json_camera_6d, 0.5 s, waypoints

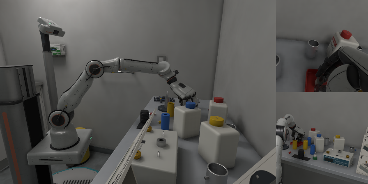R 316 105 931, 19 90 39, 68 17 -71, 16, tips 22 48 176, 33 86 178, 8 84 178, -15 61 80, -31 59 72. Base. Camera 1224, 0 -97 -23
{"arm": {"position": [0.316, 0.105, 0.931], "rotation": [0.708, -0.402, 0.581, 0.680, 0.168, -0.713], "gripper": 0.016, "thumb": [0.022, 0.048, 0.176], "index": [0.033, 0.086, 0.178], "middle": [0.008, 0.084, 0.178], "ring": [-0.015, 0.061, 0.080], "little": [-0.031, 0.059, 0.072]}, "base": [0.000, 0.000, 0.000]}

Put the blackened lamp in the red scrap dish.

{"arm": {"position": [0.316, 0.115, 0.933], "rotation": [0.709, -0.402, 0.580, 0.679, 0.167, -0.714], "gripper": 0.001, "thumb": [0.023, 0.058, 0.173], "index": [0.032, 0.078, 0.176], "middle": [0.008, 0.081, 0.177], "ring": [-0.014, 0.060, 0.079], "little": [-0.030, 0.059, 0.072]}, "base": [0.000, 0.000, 0.000]}
